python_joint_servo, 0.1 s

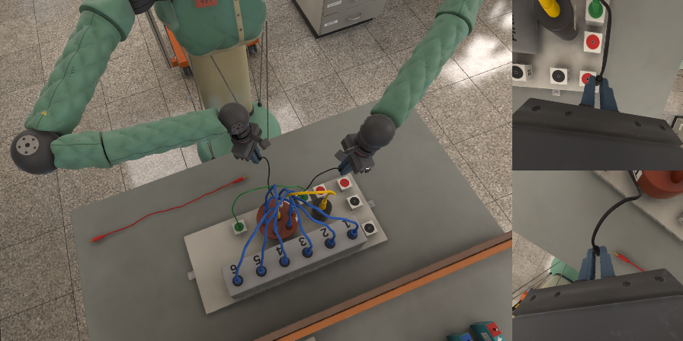R joints 80 44 -97 130 -115 72 43, 585 -55 965, 18 20 -96, 73 -68 0, 10. L joints 96 49 -112 109 -82 60 -41, 729 182 971, -3 -27 -96, -99 10 0, 10. Torso joints 756. Base. Camera 1082 -183 1952, -42 10 -90, 35 93 -6
right.servo_j([1.403, 0.764, -1.696, 2.272, -2.014, 1.263, 0.747])
right.gripper.move(0.010)
left.servo_j([1.673, 0.854, -1.949, 1.899, -1.426, 1.048, -0.711])
left.gripper.move(0.010)
torso.move(0.756)
base.move(0.000, 0.000, 0.000)

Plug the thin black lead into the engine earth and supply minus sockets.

right.servo_j([1.378, 0.672, -1.677, 2.245, -2.131, 1.250, 0.909])
right.gripper.move(0.000)
left.servo_j([1.642, 0.867, -1.910, 1.830, -1.336, 1.037, -0.859])
left.gripper.move(0.000)
base.move(0.000, 0.000, -0.001)
